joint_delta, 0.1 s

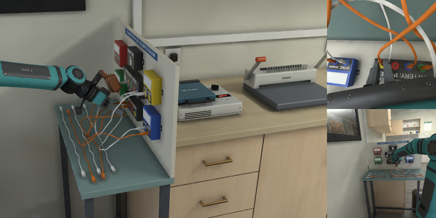R joints 7 -14 121 -47 37 43, 627 -167 122, 59 -51 -63, 45 85 -26, 11. Base. Camera -421 -1255 797, 71 58 -40, 65 -76 3

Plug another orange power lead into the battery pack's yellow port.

R504516489486498518489 B500500500
